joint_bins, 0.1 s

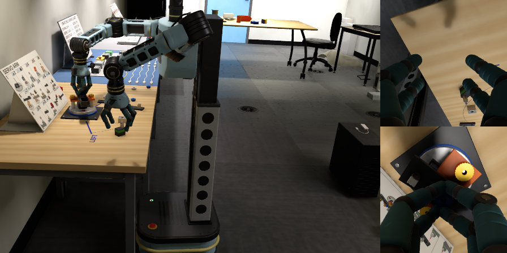R joints 89 20 -99 87 -90 81 102, 481 -37 111, 0 0 -100, -82 58 0, 0, tips 19 -2 130, 19 6 132, -19 0 127, -19 -7 133. L joints 31 121 -55 123 115 -62 162, 280 438 136, -6 -17 -98, 94 -34 0, 54, tips 19 35 131, 19 -35 131, -19 -35 131, -19 35 131. Torso joints 699. Base. Camera 201 1788 674, -12 -92 -37, -99 11 6

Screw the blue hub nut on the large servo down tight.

128 128 129 128 128 129 170 0 128 128 128 128 128 128 128 128 128 128 128 128 128 128 128 128 128 128 128 124 128 128 128 128 128 128 128 128 128 128 128 128 128 128 128 128
